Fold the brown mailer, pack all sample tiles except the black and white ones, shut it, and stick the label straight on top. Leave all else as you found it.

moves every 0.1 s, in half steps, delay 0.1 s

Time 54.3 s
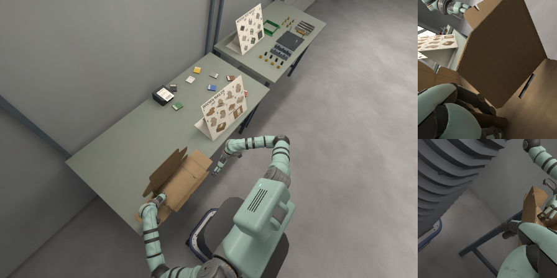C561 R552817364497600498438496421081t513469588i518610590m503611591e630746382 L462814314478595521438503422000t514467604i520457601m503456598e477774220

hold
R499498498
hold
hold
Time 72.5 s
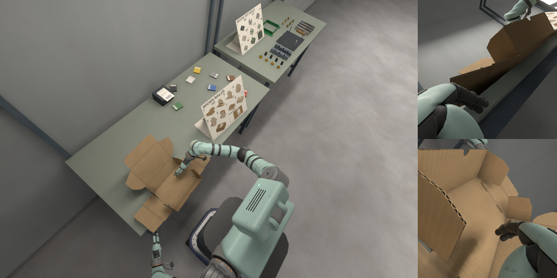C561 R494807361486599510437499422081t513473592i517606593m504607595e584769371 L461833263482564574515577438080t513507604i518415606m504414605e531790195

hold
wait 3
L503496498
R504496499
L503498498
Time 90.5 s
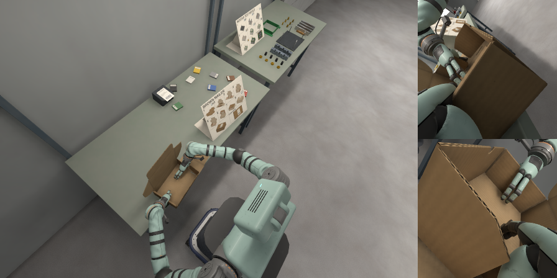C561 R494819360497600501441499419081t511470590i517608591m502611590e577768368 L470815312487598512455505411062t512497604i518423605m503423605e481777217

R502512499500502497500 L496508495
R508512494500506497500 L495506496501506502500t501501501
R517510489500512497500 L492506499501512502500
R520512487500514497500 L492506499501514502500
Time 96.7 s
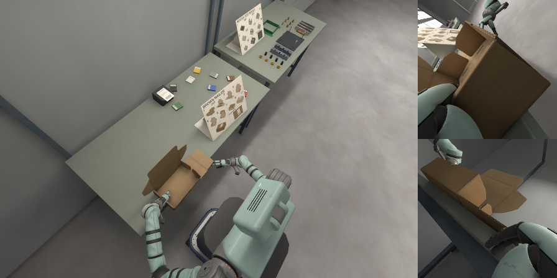C561 R548834377423564494436423495071t513498604i518581605m503581605e627790328 L468815312488598513446505416062t513498605i518423606m504423605e478775218

R495424509502498486500
R491408502499498483500
R489406493497498480500 Li500503500
R485408484496496478500
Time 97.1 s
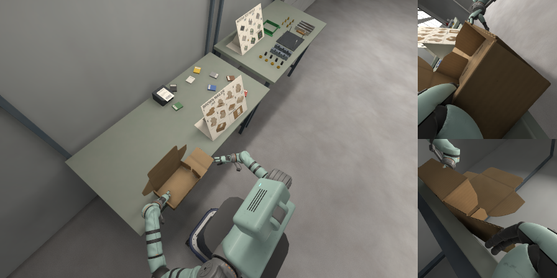C561 R547818378432573494427431495071t513498604i518581605m503581605e639784332 L468815312488598513446505416062t513498605i518423606m504423605e478775218

R479410473493496478500
R472416464491496479500
R468424456489496483500 Lt503499500i501503500
R464432450489496486500
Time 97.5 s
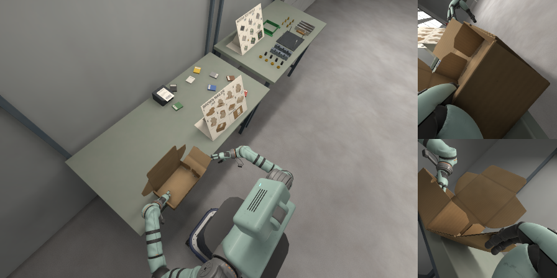C561 R542800372446583488417445496070t513498604i518580605m503581605e647773345 L468815312488598514445505416062t513498605i517423605m504423605e478775218

R457438445487496487500
R452450438485496487500
R450460435485494487500e455502543 Li502503500
R454474444493486491500i501502500e448506538
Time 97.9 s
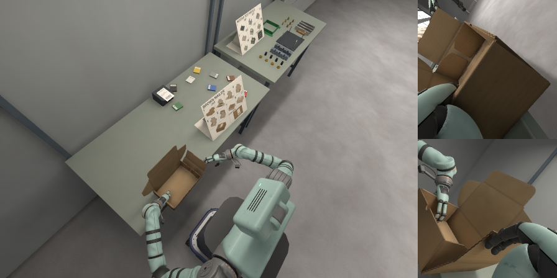C561 R533789359456587478411455498070t513498604i517580605m503581605e641770357 L468815312488598513445505416062t513498604i517424605m504423605e478775218

R460486458501476494500e447502539
R461492467508470497500 Li501503501
R464498473510468500500
R467506477510466500500 Li501502501
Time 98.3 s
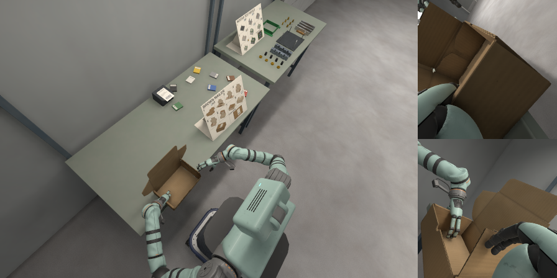C561 R524786350465589473411459480071t513498604i518580605m503581605e629770365 L468815312488598513446505416062t513498604i518424605m504423605e478775218

R470512481512466499500 Lt502498500
R472516484512466499500
R472520486512466499500 Li500502500
R473526488514468499500i501502500
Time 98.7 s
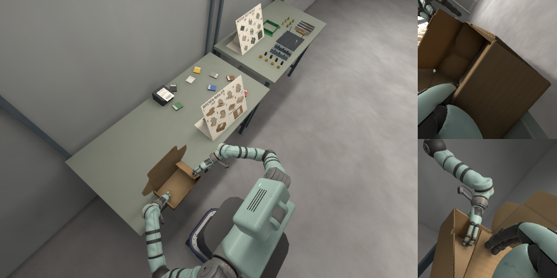C561 R518790346472592472420462454070t513498604i518580605m503581605e617769371 L468815311489598514446505416061t513498604i518424605m504423605e478775218

R475532491516470498500
R482536496516476498500i500502500
R490534503515482496500i499499500 Li500501500
R497530510514488492500 Li500501501
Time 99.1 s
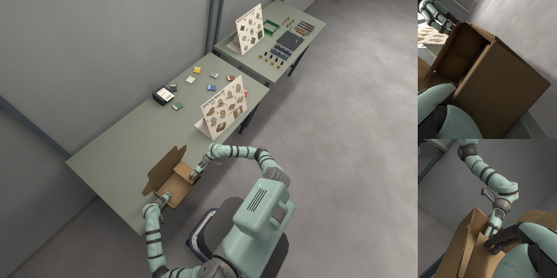C561 R514798345479595477431469435072t513498604i518582605m504581605e608770372 L468815311489598514445505416061t512498604i518424605m504423605e478775218

R502524516514492492500 Lt503499501
R503512513508496494500m500498500
Ri500499500
Li501501500
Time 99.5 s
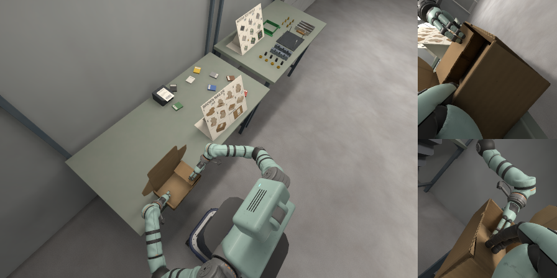C561 R514802348484597483434477429072t513498604i518582605m504583605e606768374 L468815311489598514445505416061t512497605i518424606m504423605e478775218

Ri500498500m499496501
R501502502503500498500 Lt503500500
R501510504513500490500i500498500m499495500
R501518507521498481500i500498500m500494500e475488510
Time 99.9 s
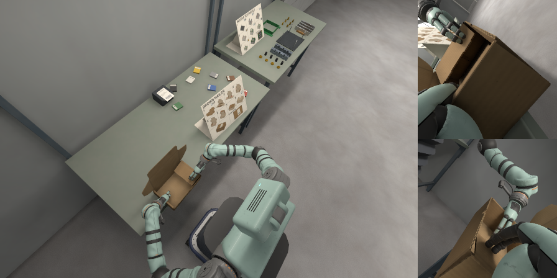C561 R514803349488598487433482428072t513498604i518582605m503583605e605767375 L468815311488598513445505416061t513497605i518424606m504423605e478775218

R496524508522496480500
R491528505521496484500i500498501 Lt503500500
R487530503519496495500
R484530502518494506500i500500501
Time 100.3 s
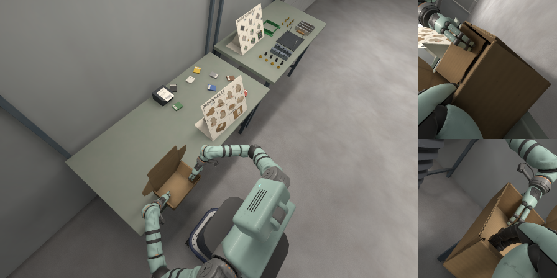C561 R513810351498600502435500424070t513498604i518580606m504579605e599767375 L468815311489598514445505416061t513498605i518424606m504423605e478775218

R489518499511494507500m499498501 Lt503500500
hold
Ri500500499 Li500500499
Rm500499500
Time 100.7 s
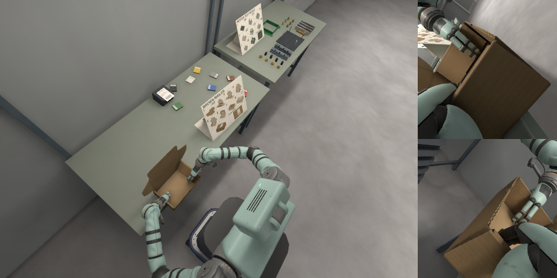C561 R511812351494600506437501422070t513498604i518580606m503579606e598768374 L468815311489598514445505416061t513498604i518424605m504423605e478775218

Rt501508501i500496500m501501500
Rt503521501i500483501 Lt503501500
Rt502524501i501490501
Rt503529497i500502500m500493500 Li500500501
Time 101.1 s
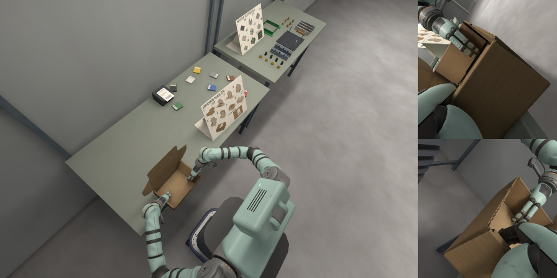C561 R511812351494600506437502422050t515514606i518572606m504580606e598768374 L468815311488598513445505416062t513498604i518423605m504423605e478774218

Rt503530491m499486500
Rt504529488i499496499m499490502
Rt504529485i500483500m500484497
Rt502528484i501487501m500484497
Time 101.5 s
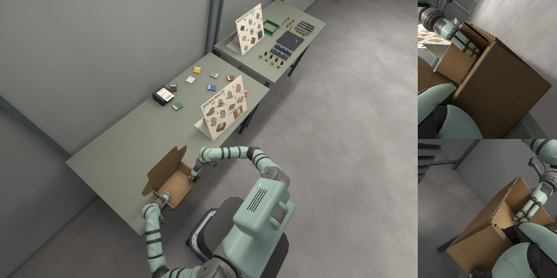C561 R512812351495600507437502422025t518533602i518571606m503570607e599768374 L468815311489598514445506416060t513498604i517427605m504423605e478775218

Rt501527482i501484498m501484496
Ri501483498m501484496 Li502496500
Rt500526482 Li502495500
Ri501488499
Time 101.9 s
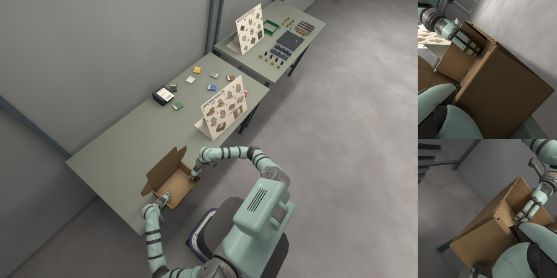C561 R512812351495600507437502422014t518537600i520563606m504563605e599768374 L468815311489598514445506416060t513498604i517427605m504423605e478775218

Li502494500
Rt499512496i498488497m500488497 Li502494500
Rt500512498i498491500m499491501 Li502495500
Rm499493501
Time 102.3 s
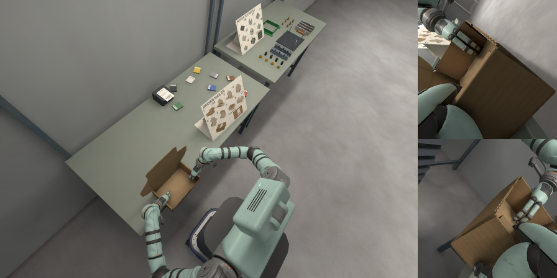C561 R512812351495600507437502422010t518536601i519558606m504558605e598768374 L468815311489598514445506416062t513497604i518423606m504423605e478775218

Rt500515495i499495500
Rt500515494i499494499m500494499 Lt502502501
Rt500514495 Li501499499
Ri499493499m500493499 Li501500499
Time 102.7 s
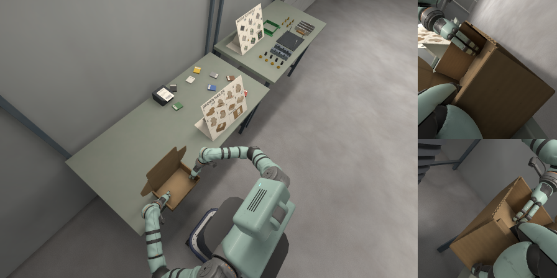C561 R512812351495600507437502422010t517536603i519558607m503558607e598768374 L468815311488598513445505416063t513498605i519420605m504423605e478774218

Lt501500500i500499500
Lt501495500i499503501m500502500
Lt501491500i499506501m500503500
Lt501490500i499507501m500503500
Lt501491500m500503500
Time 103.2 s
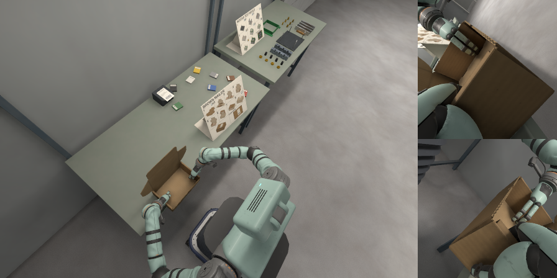C561 R512812351495600507437502422010t517536604i518557607m503558608e598768374 L468815311488598513445504416061t512497605i518420605m504425605e478774218

Lt501493500i499505500
R497498500t500511496i500495499m500495499 Lt501496500i500504500m500501500
R491498502501502504500t500504499i500498500m500498500 Lt501497500i500503500m500499500
R485500507501504507500t500499500i500501500m500501500 Lt501498500i500502500
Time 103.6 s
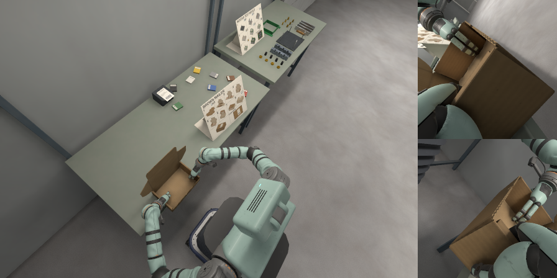C561 R511812351493600507437501423010t517535604i518557607m503558608e598768374 L468815311488598513445505416059t512496604i517422605m504427605e478774218

R482502509501504507500t500499500i500502500 Li500501500
R481504508501504507500t500499499i500503499m500502499 Lm500499500
R482502509501504507500t500499499i500503499m500503499 Lt500499500
R482502509501504507500t499495499i500505499m500505499 Li501500500
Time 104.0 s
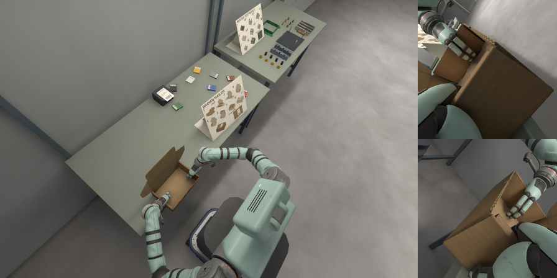C561 R507813354488599507434498425017t517531605i518560606m503560608e597770372 L468815311488598513446505416060t512497604i517422605m504426605e478775218

R482502509501504507500t497486499i500507499m501507498
R483502508501504507500t495478499i499509499m501510498
R491504505t496478500i499512500m501512499
R498506501t498482500i500513499m500513499
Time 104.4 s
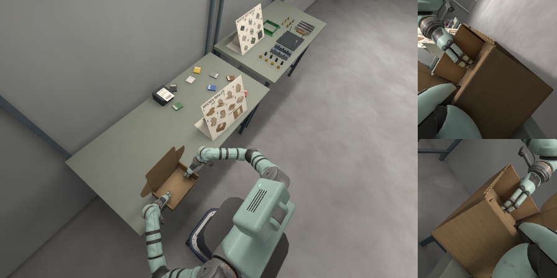C561 R503814355484598508433495426046t513512604i518570606m503570606e596771371 L468815311488598513446505416060t512497604i517422605m504426605e478775218

R500508500i500507500m500507500
R500510500
R501512502t500499500 Lt501499501
R501514502
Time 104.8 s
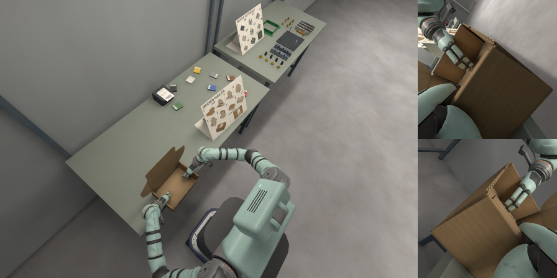C561 R503815355484598508433495426063t513502604i518577605m503577606e596771371 L468815311488598513446505416060t512497604i517422605m504426605e478775218

R501518502
R502520503
R502520503
hold
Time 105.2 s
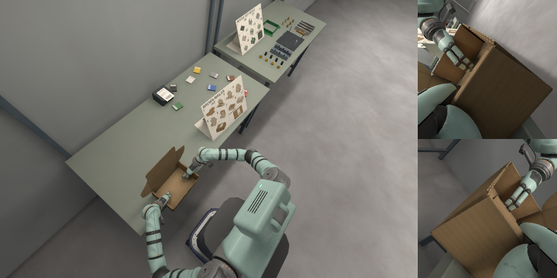C561 R503815355485598508433496426062t513502604i518577605m503577606e595771371 L468815311488598513446505416060t511496604i517421605m504426605e478775218

hold
R501510507500498503500
R497502510500494503500
R497494510500494500500
R498488507499494496500
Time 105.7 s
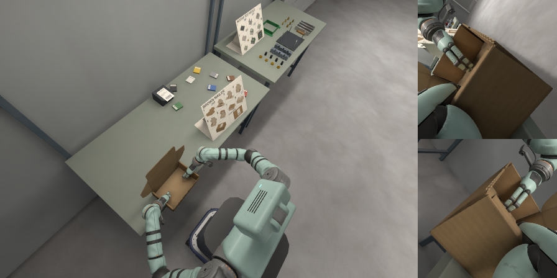C561 R503815356484598508434495425062t513502604i518577605m503577606e595770371 L468815311488598513446504416061t511497604i518421605m504426605e478775218

R500488497499492488500
R504488489501492482500
R504492492500496487500
hold
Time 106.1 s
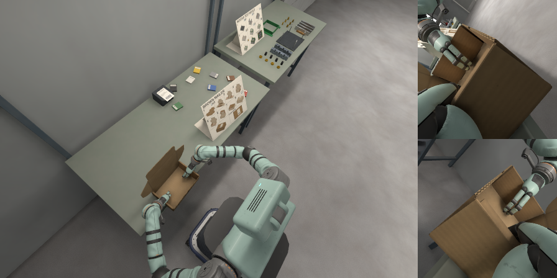C561 R504813355493600507438502421062t513502604i518577605m503577606e591767374 L468815311488598513445504416061t512497604i518421605m504426605e478775218

hold
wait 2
R499498498
R498500497
hold
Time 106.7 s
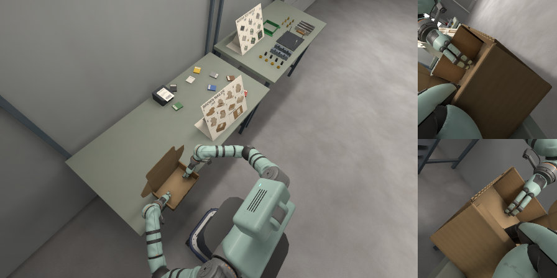C561 R504813355494600507438501421062t513502604i518577605m503577606e590767374 L468815311488598513446504416061t512497604i518421605m504426605e478775218

hold
hold
Rt502515501i500488500m500487500
Rt502520501i501487501m499489501
Rt503527498i502483499m500484497
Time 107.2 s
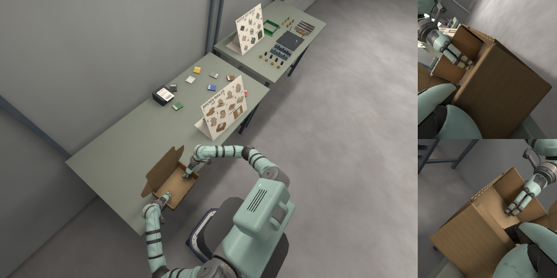C561 R503813355494600507438501421050t514509605i518571606m503571606e590767374 L468815311488598513446504416061t512497604i518421605m504426605e478775218

Rt504530492i501484498m500484496
Rt504529489i500484497m501485495
Rt504528485i499485495m501486494
Rt503527484i499485494m501486493
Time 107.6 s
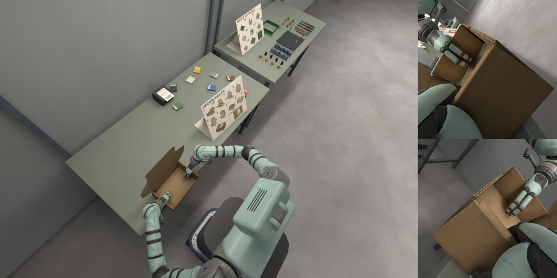C561 R504813355494600507438502421010t517531602i519552604m504553602e591767374 L468815311488598513445505416060t512497604i518422605m504426605e478775218

R496494495t502527483i498485494m500487492
Ri498486493m500487492
Rm500487492
R496496495500500500500m500487491
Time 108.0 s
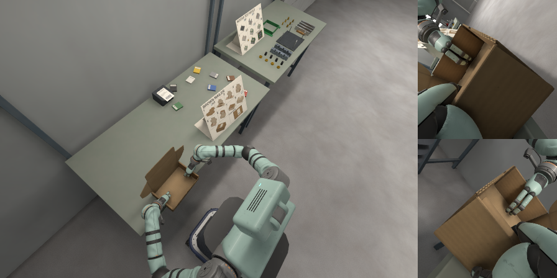C561 R504813355494600507438502421004t516532601i518548602m504549600e591767374 L468815311488598514445505416060t512496604i518422605m504426605e478775217

hold
Rt502522489i499491496m499490494
R496496498500502503500t500508497i500497499m497496498
R494498499499502506500t499500500i500501500m498501500
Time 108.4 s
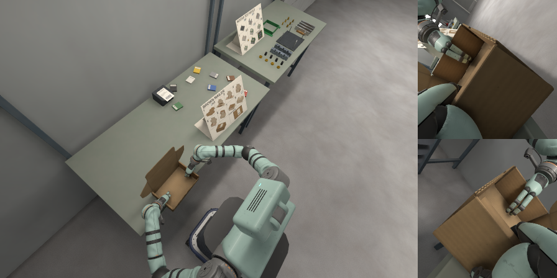C561 R504813355494600507438502421004t516531602i519547602m506548599e591767374 L468815311488598513445505416060t512496604i518422605m504426605e478775218

R494498499501502507500t500499499i500502500m500502500
R494498499501502507500t500500499i500503500m500503500
R496500501499502508500t500500499i500503500
R496502501499502508500t499494501i500507502m500507503
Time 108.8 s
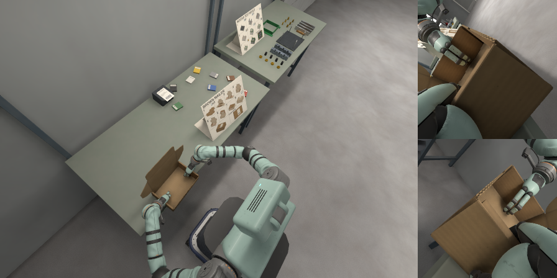C561 R503813356489599507437499422011t516527602i519550602m505550599e592769373 L468815311488598513446505416060t512497604i517422605m504426605e478775218

R496502501501502507500t498485502i500515503m499515505
R497502502501502507500t497476502i500521503m499519505
R498504501t497479501i499520501m499520503
R500506500t498488500i499512500
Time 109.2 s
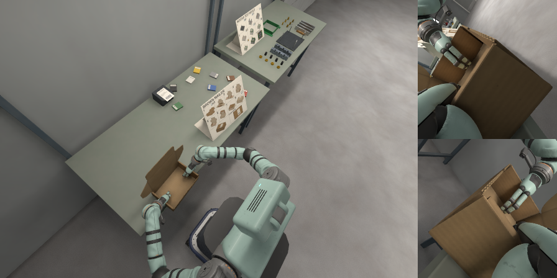C561 R502814356484598507436495423045t514509604i519568606m504567605e594770371 L468815311488598513446504416061t512497604i518421605m504426605e478775218

R500508500t499496500e498510491
R500508500i500502500
R500512500i500501500
R500514500
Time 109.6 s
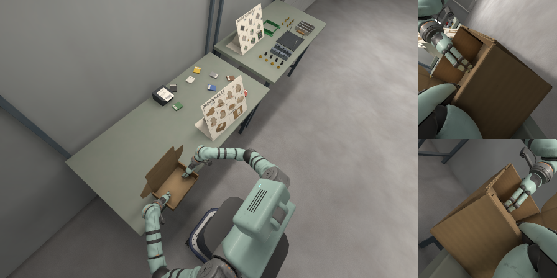C561 R502815356483598507436494423062t512502604i518576605m504577605e593771370 L468815311488598513446504416061t512497604i517421605m504426605e478775218

R501516502
R501520502
hold
hold
